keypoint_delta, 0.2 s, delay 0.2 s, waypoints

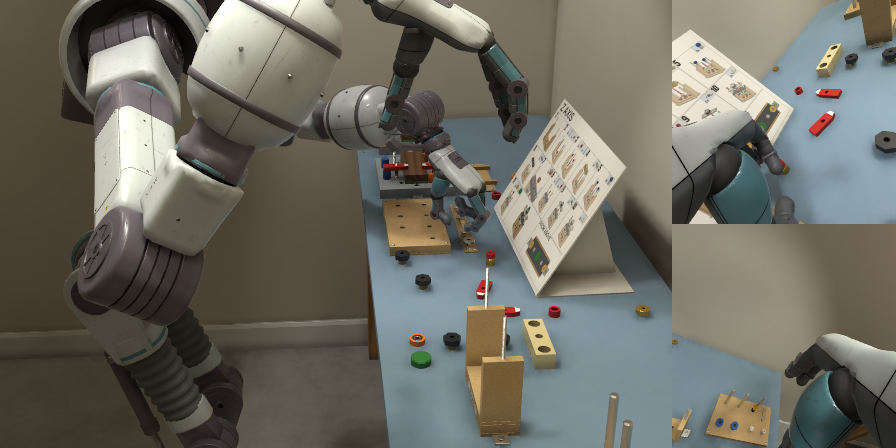R 120 344 1015, 1 100 0, 97 -1 -24, 119, tips 21 -14 152, 30 130 154, 6 130 155. L 227 826 1732, -1 100 0, -79 -1 61, 17, tips 24 -32 133, 26 -85 135, 9 -54 92. Base. Camera 1696, -1 42 91, 100 3 0

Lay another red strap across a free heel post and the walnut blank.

R499500499502500501502498501t500500500i500500500m500500500 L513507447494500499506500501t500502500i500501500m500500500 B500500500
